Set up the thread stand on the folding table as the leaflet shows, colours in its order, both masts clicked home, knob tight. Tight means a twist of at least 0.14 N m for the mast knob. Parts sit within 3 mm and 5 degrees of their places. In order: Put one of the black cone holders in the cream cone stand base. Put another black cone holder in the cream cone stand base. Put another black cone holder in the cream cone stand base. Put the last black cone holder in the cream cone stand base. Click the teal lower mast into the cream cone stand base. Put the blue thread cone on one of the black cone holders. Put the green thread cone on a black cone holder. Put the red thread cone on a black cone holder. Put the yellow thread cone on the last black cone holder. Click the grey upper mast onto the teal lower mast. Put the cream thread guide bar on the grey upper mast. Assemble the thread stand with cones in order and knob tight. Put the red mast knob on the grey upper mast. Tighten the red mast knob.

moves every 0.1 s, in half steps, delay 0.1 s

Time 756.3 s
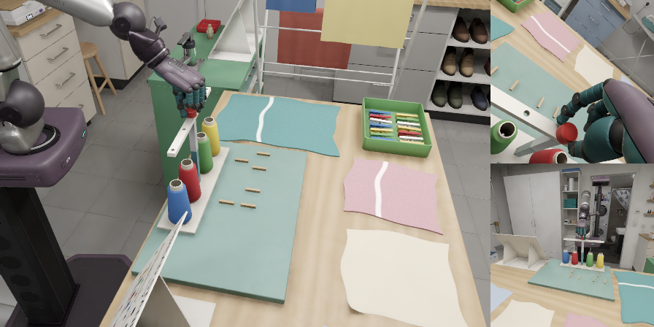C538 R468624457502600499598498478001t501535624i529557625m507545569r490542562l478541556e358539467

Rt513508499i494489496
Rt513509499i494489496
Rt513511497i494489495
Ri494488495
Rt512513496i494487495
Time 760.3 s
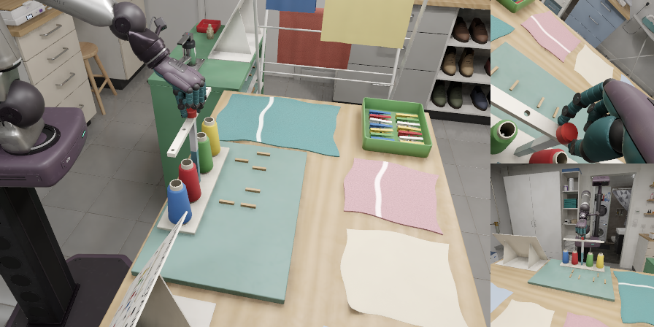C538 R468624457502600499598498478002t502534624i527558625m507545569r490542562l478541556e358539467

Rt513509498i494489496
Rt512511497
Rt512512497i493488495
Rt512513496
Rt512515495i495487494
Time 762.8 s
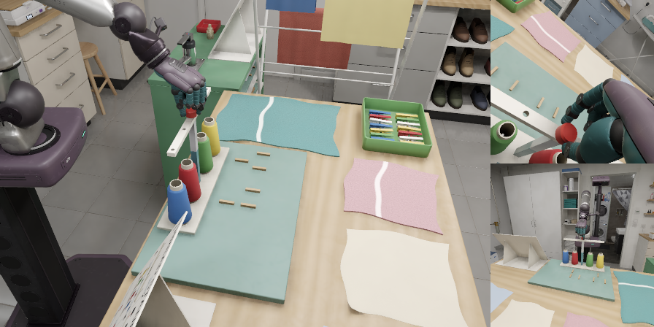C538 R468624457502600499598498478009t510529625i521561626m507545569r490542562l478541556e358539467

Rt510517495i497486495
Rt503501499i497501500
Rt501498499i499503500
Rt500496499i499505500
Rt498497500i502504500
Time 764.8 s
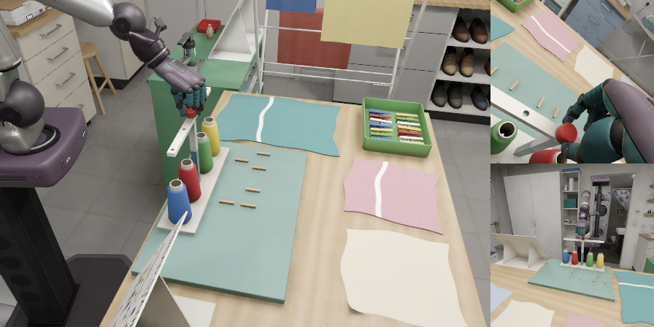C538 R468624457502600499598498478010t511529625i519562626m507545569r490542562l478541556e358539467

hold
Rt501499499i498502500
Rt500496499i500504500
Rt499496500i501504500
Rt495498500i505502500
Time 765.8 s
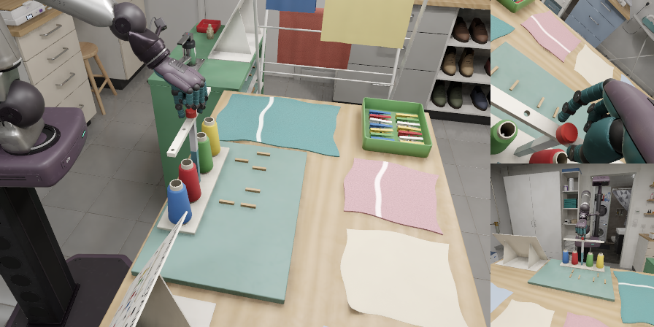C538 R468624457502600499598498478006t499531624i531560626m507545569r490542562l478541556e358539467

Rt511515498i492485495
Rt513510499i493489496
hold
Rt513509498
Rt513511497i495489495
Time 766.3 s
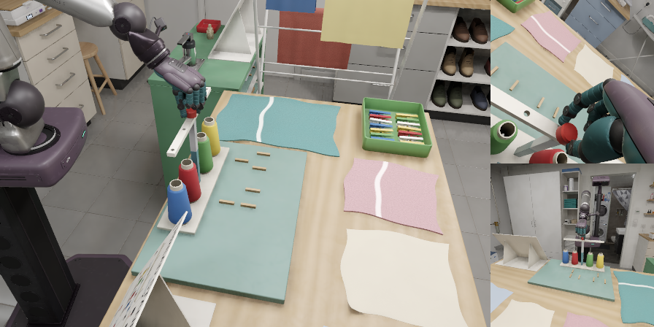C538 R468624457502600499598498478005t504532625i526559626m507545569r490542562l478541556e358539467

Rt513512496i494488495
Ri494488495
Rt512514496i495487495
Rt511516495i496486495
Ri497486495
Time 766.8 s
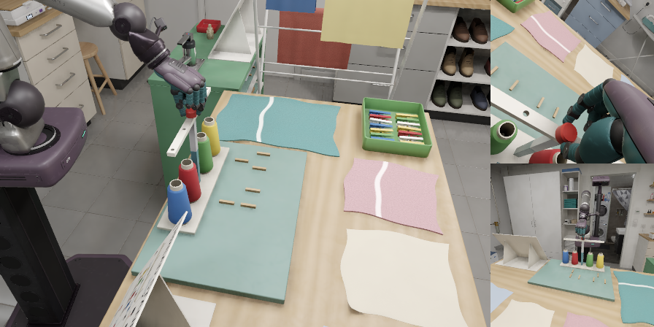C538 R468624457502600499598498478010t512528625i519562626m507545569r490542562l478541556e358539467

Rt503500499i496501500
Rt501497500i498504500
Rt500496500i499505500
Rt498497500i503503500
Rt491500500i508500500
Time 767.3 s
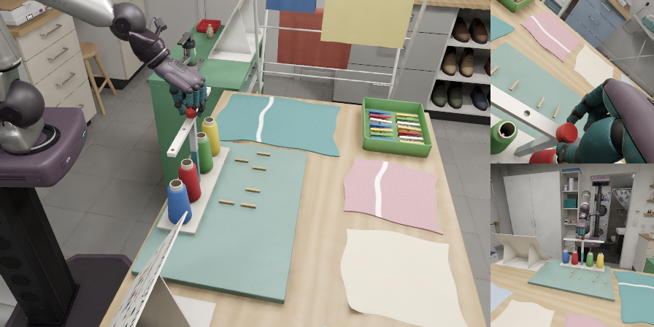C538 R468624457502600499598498478016t514524625i516567626m507545569r490542562l478541556e358539467

Rt487504500i513496500
Rt486508500i512493500
Rt493509499i507492499
Rt502511499i499490498
Rt510514498i493486496
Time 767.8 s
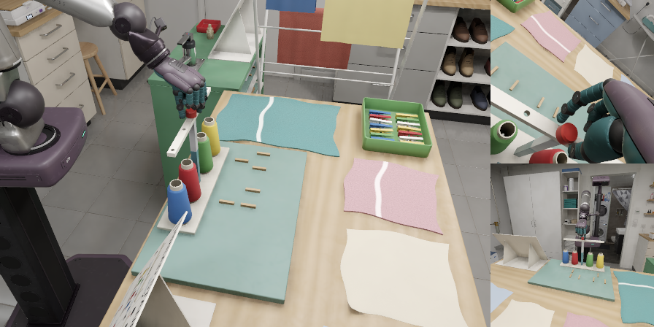C538 R468624457502600499598498478003t500534624i530558625m507545569r490542562l478541556e358539467

Rt512514498i492486495
Rt513509499i494489496
hold
Rt513509499i495489496
Rt512510498i494489496
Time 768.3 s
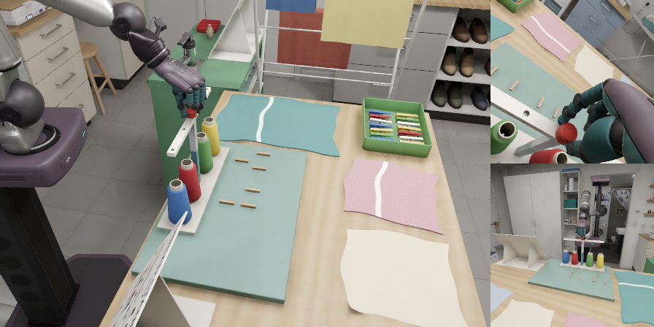C538 R468624457502600499598498478004t504533625i527558626m507545569r490542562l478541556e358539467

Rt512511497i494489495
Rt512512497
Rt511513496i495488494
Rt510514496i496487495
Ri497487495
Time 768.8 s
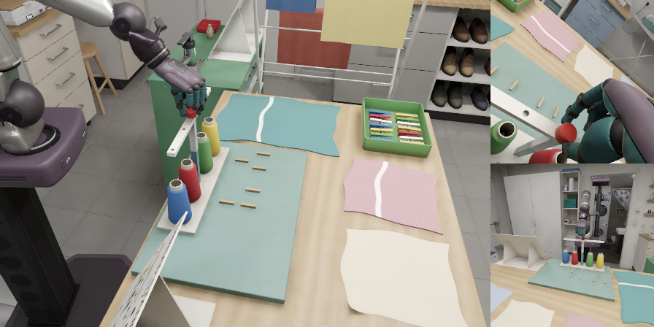C538 R468624457502600499598498478009t509529625i521562626m507545569r490542562l478541556e358539467

Rt503512497i499489496
Rt499503499i501498499
Rt497496500i502504500
Rt499496500i501504500
Rt502496500i498504500
Rt505497500i495503500
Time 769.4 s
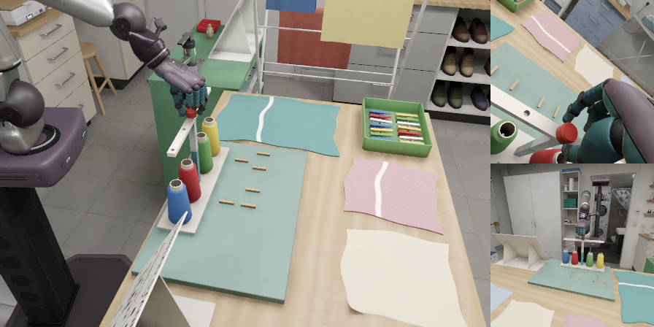C538 R468624457502600499598498478014t507526625i522566626m507545569r490542562l478541556e358539467

Rt507498500i494502500
Rt499500500i501500500
Rt500501500i499501500m500499502r500499501
Rt502501500i497501500m500499505r500498504l500500501
Ri497501500
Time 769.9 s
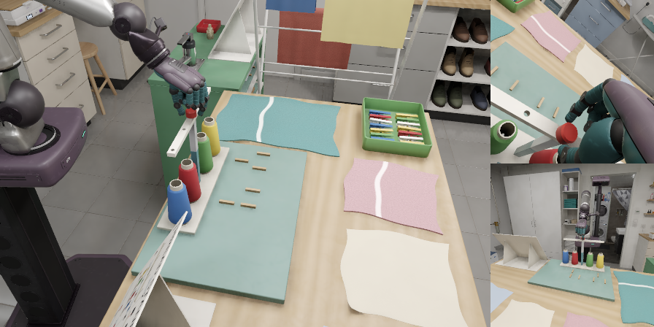C538 R468624457502600499598498478017t511524625i518568626m507544570r490541563l478541556e358539467

Rt503507500i498495500l501498503
hold
Ri500494500
Rt500503499i500496499
Rt501510497i501490497m500500499r500500499l500500499
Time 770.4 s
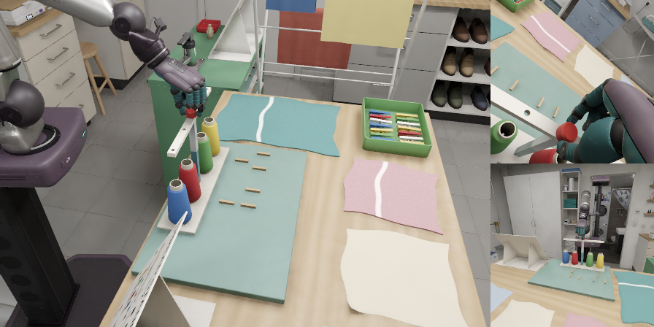C538 R468624457502600499598498478011t515528625i515564626m507544574r490540566l479539559e358539467

Rt501516495i502484495m500500497r500500497l500500497
Rt502519494i503482494l501500497
Rt502519494m500500497r500500497
Rt501519494m500500497r500500497l501501498
Rm500500497l500500498
Rm500500497r500500497l500500498
Rm500500497r500500497l500500498
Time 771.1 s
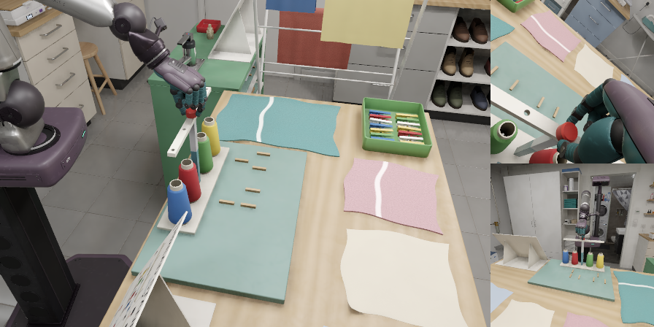C538 R468624457502600499598498478010t515529624i515564626m507544569r490540561l479540555e358539467

hold
Rm500500497r500501498l500501498
hold
hold
Rm500501498r499501499l500501499
hold
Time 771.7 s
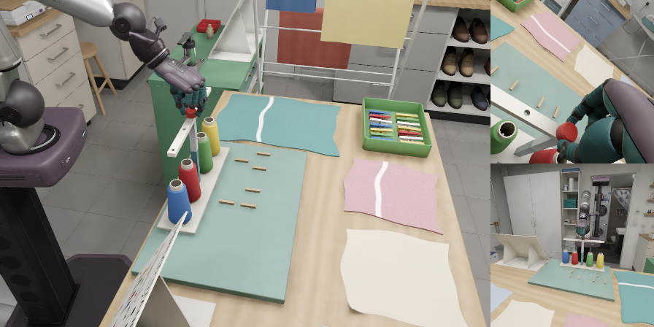C538 R468624457502600499598498478010t515529624i515564626m507545563r490541557l478542551e358539467

hold
Ri503482494r500501499
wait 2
Rt501511497i502489497m500500501r500499501l500500501
Rt500497500i500503500m500500502r500499502l500500502
Rt499495500i501505500m500500503r500499503l500499502
Rt494497500i506503500m500500503r500500503l501499502
Rt488502500i511499500
Rt485506500i513494500m500500502r500500502l501500502
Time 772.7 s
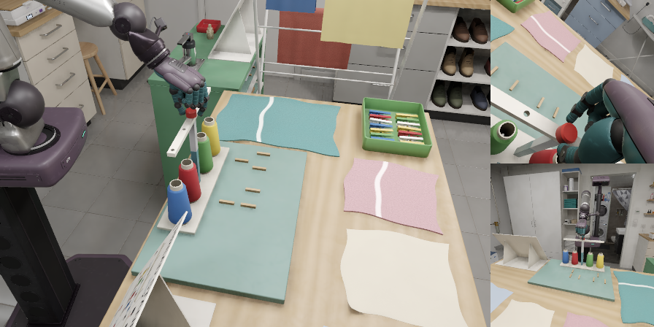C538 R468624457502600499598498478016t509525625i522567626m507545566r490541560l479541554e358539467

Rt490508500i510493500
Rt499510500i502491499
Rt509515499i495486497m500500501r500500501
Rt513517497i491483494
Rt515511498i493487495m500500501l500500501
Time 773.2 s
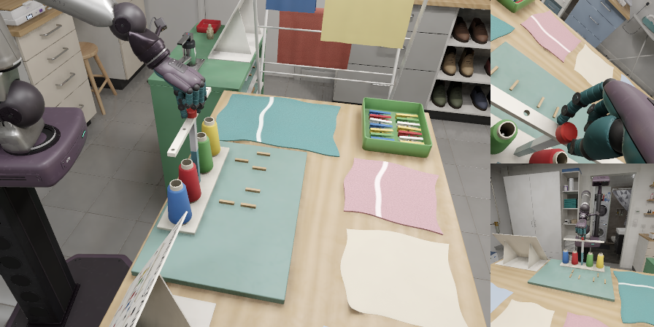C538 R468624457502600499598498478001t502535625i528558626m507545568r490541562l479541555e358539467

hold
Rt515512497r500500501
Rt514514496i494487494m500500501
Rt514515495i493486493
Ri493485493
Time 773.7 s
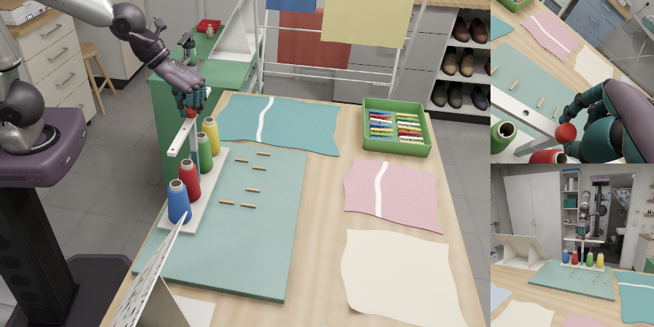C538 R468624457502600499598498478007t507531625i524561626m507545569r490541563l478541556e358539467

Rt513518494
Ri497484494
Rt510520493
Rt502500499i497502500
Rt501497499i499505500
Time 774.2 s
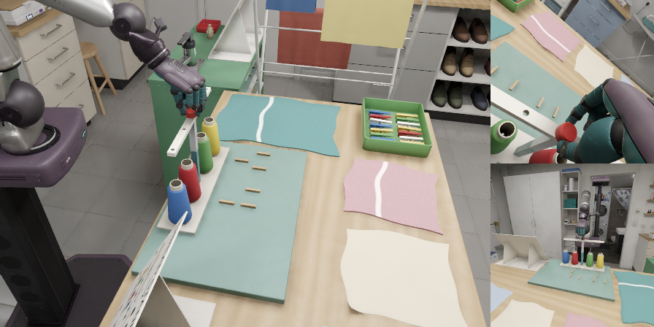C538 R468624457502600499598498478011t515528625i516563626m507545570r490541563l478541556e358539467

Rt500496500i500505500
Rt496498500i503503500
Rt490501500i509500500
Rt486505500i513495500
Rt487508500i512493500
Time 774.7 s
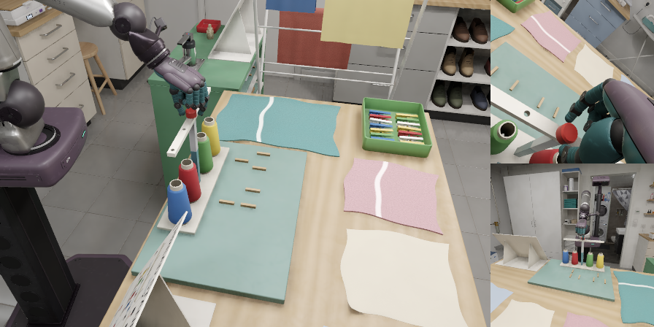C538 R468624457502600499598498478014t506526625i524566626m507545570r490541563l478541556e358539467

Rt495509500i506492500
Rt505513499i497488497
Rt513516498i492483495
Rt516511498
Ri493487495
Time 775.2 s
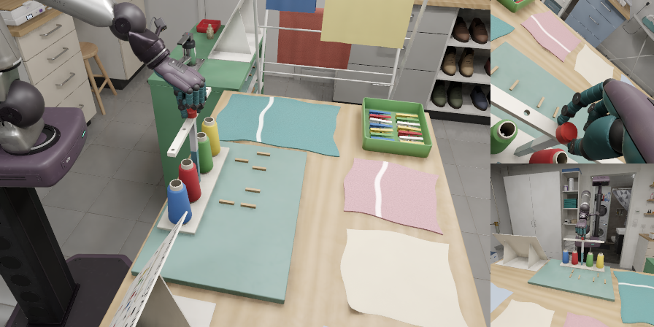C538 R468624457502600499598498478001t502535625i528558626m507545570r490541563l478541556e358539467

Rt515511498
Rt513513497i493487494
Rt513515495
Rt513516494i494485493
Rt513518494
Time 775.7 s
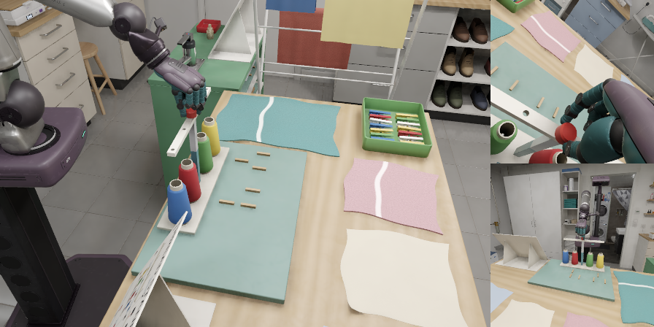C538 R468624457502600499598498478008t508530625i523561626m507545570r490541563l478541556e358539467

Rt512519494i496484494
Ri497483494
Rt503500500i495502500
Rt502498499i498503499
Rt500496499i500505500
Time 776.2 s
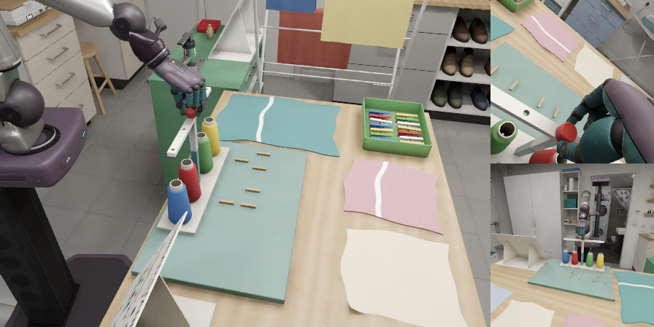C538 R468624457502600499598498478013t514527625i515565626m507545570r490541563l478541556e358539467

Rt498497499i502504500
Rt493499500i507501500
Rt487504500i512497500
Rt486507500i513493500
Rt491509500i508493500
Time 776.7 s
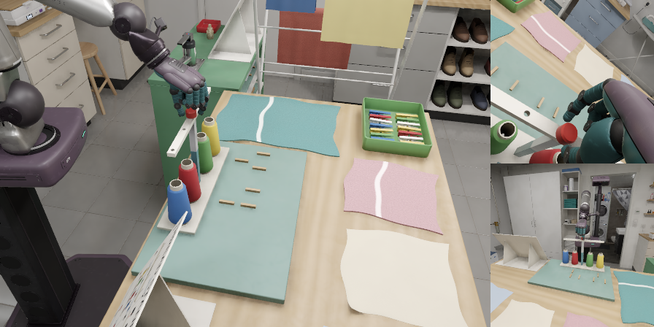C538 R468624457502600499598498478012t502528625i527565626m507545570r490541563l478541556e358539467

Rt501511499i500490498
Rt511515499i494485496
Rt514517497i492483494
Rt515510499i493487496
Rt515511498i493488495
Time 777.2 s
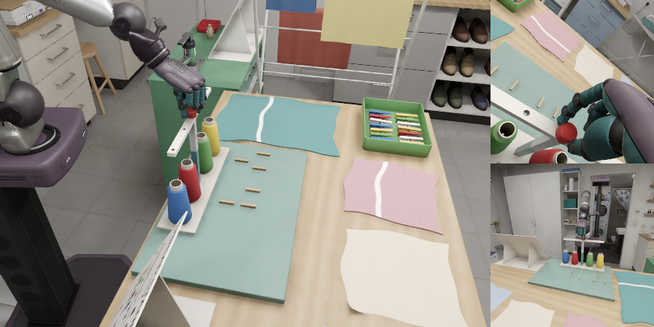C538 R468624457502600499598498478001t502535625i528558626m507545570r490541563l478541556e358539467

Rt515511497
Rt514514496i494486494
Rt514515495i494485493
Rt513517494i494485493
hold
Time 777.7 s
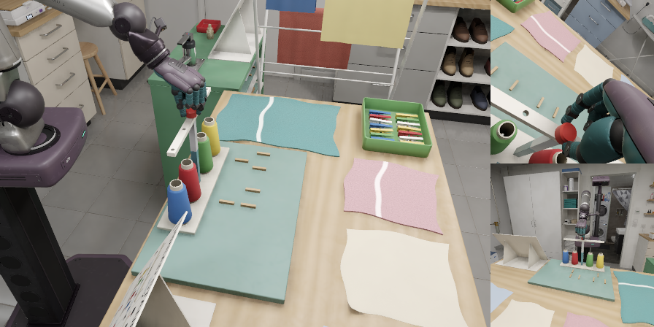C538 R468624457502600499598498478009t510529625i521562626m507545570r490541563l478541556e358539467

Rt511520494i498483494
Rt509520493i499483494
Rt502499499i497502500
Rt501496499i499505500
Rt499496500i501505500
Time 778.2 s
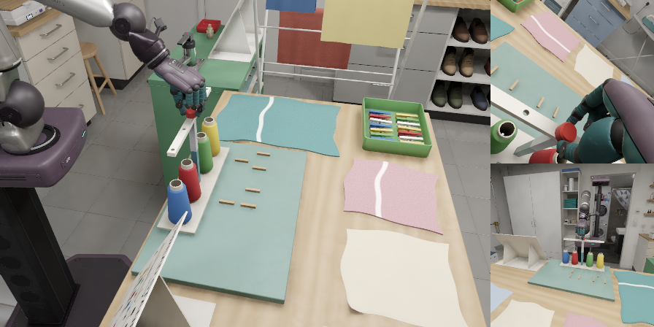C538 R468624457502600499598498478013t515527624i515565626m507545570r490541563l478541556e358539467

Rt495498500i505503500
Rt489502500i510499500
Rt486506500i513495500
Rt488508500i511493500
Rt497510500i504491499
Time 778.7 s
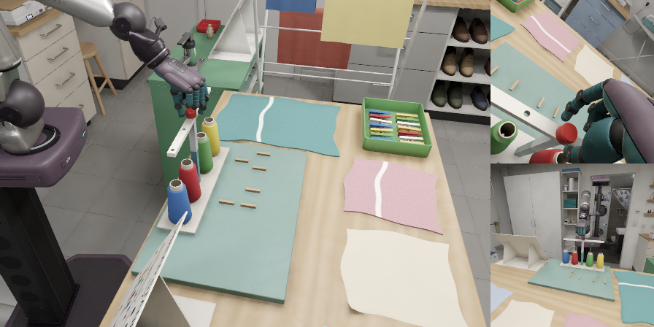C538 R468624457502600499598498478010t500529625i529564626m507545570r490541563l478541556e358539467

Rt507514499i496487497
Rt513517497i491483494
Rt516511499i493487496
Rt516510498
Ri494487495
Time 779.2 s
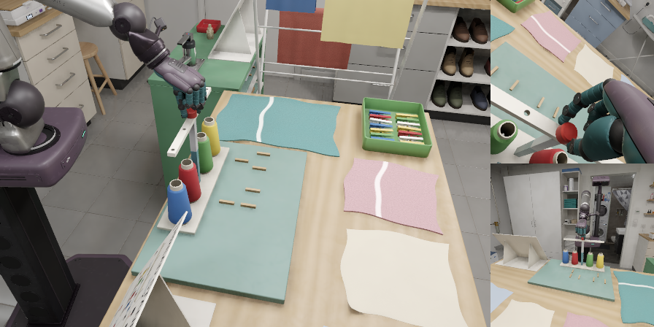C538 R468624457502600499598498478004t504533625i528559626m507545570r490541563l478541556e358539467

Rt513513496i493486494
Rt513515495i493486493
Rt513517494
Ri496484494
Rt511519494i497484494
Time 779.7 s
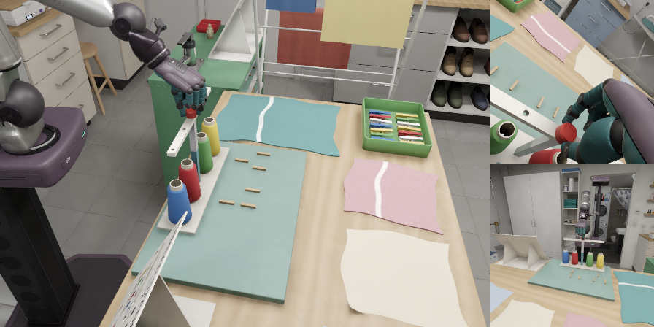C538 R468624457502600499598498478009t511529625i520562626m507545570r490541563l478541556e358539467

Ri498483494
Rt503500499i497501499
Rt501498499i498504500
Rt500496499i499505500
Rt497498500i502504500
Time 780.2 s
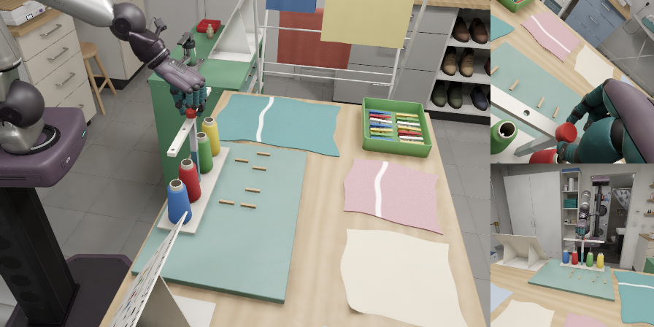C538 R468624457502600499598498478014t515526624i515566626m507545570r490541563l478541556e358539467

Rt492500500i508501500
Rt487504500i513496500
Rt487507500i513493500
Rt493508500i507492500
Rt503512500i498489498
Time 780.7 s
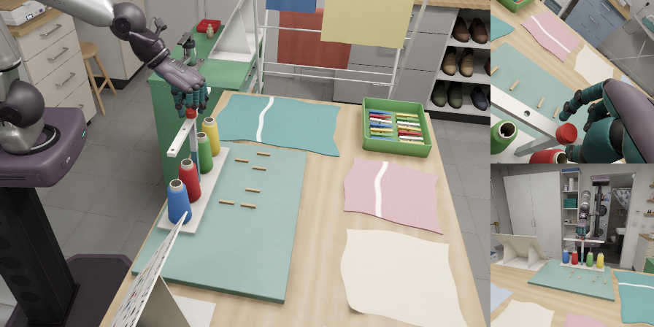C538 R468624457502600499598498478008t499531625i531562626m507545570r490541563l478541556e358539467

Rt511516498i492484495
Rt514517497i492483494
Rt516511498i494487495
Ri494487495
Rt515512497i493487494
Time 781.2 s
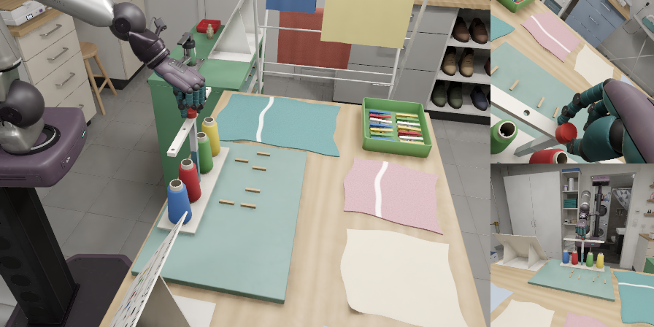C538 R468624457502600499598498478004t504533625i528558626m507545570r490541563l478541556e358539467

Rt514514496i493486494
Rt513516495i493485493
Rt513517494i494485493
Ri495484493
Rt511520493
